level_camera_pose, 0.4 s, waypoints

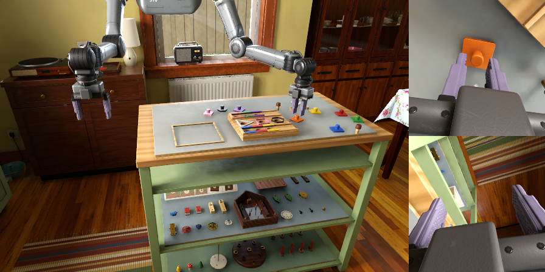R -414 396 955, 0 100 0, -100 0 -6, 94. L 427 487 1192, 0 100 0, -63 0 77, 29. Base. Camera 542, 0 45 89, 100 1 0
R397599489500600500400500494094 L607622548500600500437500577029 B500500500

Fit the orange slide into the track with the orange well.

R396599489 L606626548500600500437500578029
